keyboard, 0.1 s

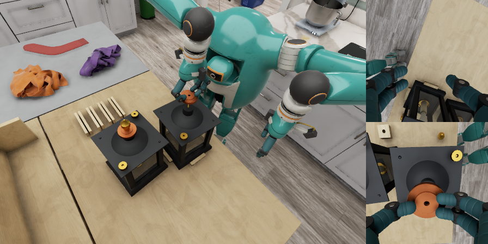R 52 459 446, 0 100 0, 79 0 61, 26, tips 0 -24 130, 12 20 130, -12 19 131. L 283 503 301, 0 100 0, -53 0 -85, 59, tips 0 38 145, 12 -38 147, -12 -37 147. Base. Camera 770, 5 80 59, 100 -7 0

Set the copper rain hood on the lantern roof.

R> d1 f7 x15
